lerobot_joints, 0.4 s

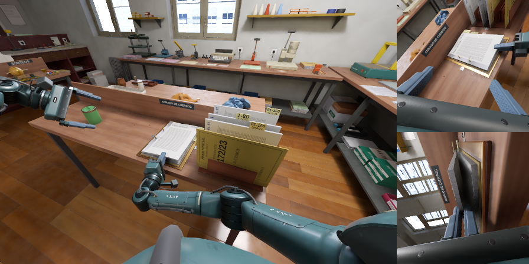R joints 43 -12 -83 56 -44 -85 9, 563 71 29, 96 -27 -8, -9 -3 -100, 7. L joints 88 48 -80 49 -45 74 -115, 637 302 243, 31 -76 -58, -82 9 -56, 110. Torso joints 433. Base. Head -10 38. Camera 114 -15 506, 78 -14 -62, -17 -99 0
{"right_j1.pos": 42.6, "right_j2.pos": -12.5, "right_j3.pos": -83.1, "right_j4.pos": 55.7, "right_j5.pos": -44.5, "right_j6.pos": -85.3, "right_j7.pos": 8.6, "right_grip.pos": 6, "left_j1.pos": 88.2, "left_j2.pos": 47.8, "left_j3.pos": -80.3, "left_j4.pos": 49.3, "left_j5.pos": -45.3, "left_j6.pos": 74.4, "left_j7.pos": -114.6, "left_grip.pos": 100, "t1.pos": 433.4, "forward.pos": 0.0, "left.pos": 0.0, "turn_left.pos": 0.0, "pan.pos": -9.9, "tilt.pos": 38.1}

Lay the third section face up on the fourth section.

{"right_j1.pos": 42.7, "right_j2.pos": -12.3, "right_j3.pos": -83.0, "right_j4.pos": 56.4, "right_j5.pos": -44.4, "right_j6.pos": -85.6, "right_j7.pos": 8.1, "right_grip.pos": 20, "left_j1.pos": 88.2, "left_j2.pos": 47.8, "left_j3.pos": -80.3, "left_j4.pos": 49.4, "left_j5.pos": -45.3, "left_j6.pos": 74.4, "left_j7.pos": -114.6, "left_grip.pos": 100, "t1.pos": 433.4, "forward.pos": -0.1, "left.pos": 0.0, "turn_left.pos": 0.0, "pan.pos": -9.8, "tilt.pos": 38.1}
